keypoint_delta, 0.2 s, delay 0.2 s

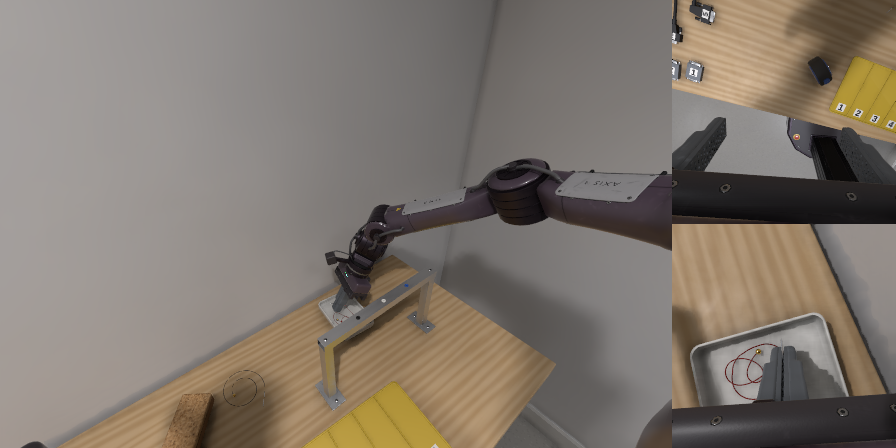R -21 643 570, -44 88 -17, -35 1 94, 0. L -217 327 30, 0 100 0, 68 0 73, 110. Base. Camera 671, -2 55 84, 100 4 0

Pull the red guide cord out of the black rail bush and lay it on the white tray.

R498504500501500501501500501 L500500500500500500500500500 B500500500
